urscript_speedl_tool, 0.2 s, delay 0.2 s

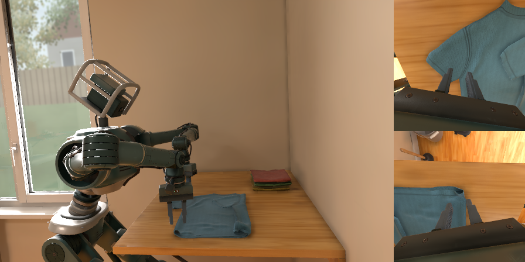R -89 400 956, 0 100 0, -99 0 -11, 32. L -76 391 1229, 2 100 -3, 90 -3 -43, 32. Base. Camera 451, -1 11 99, 100 6 0

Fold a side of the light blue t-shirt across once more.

speedl(in_tool([0.015, -0.007, 0.021, 0.00, 0.00, 0.41]), a=5) # right
rq_move(180) # right
speedl(in_tool([0.034, -0.095, 0.034, 0.02, 0.05, -0.48]), a=5) # left
rq_move(182) # left
set_base([0.000, 0.000, 0.00])
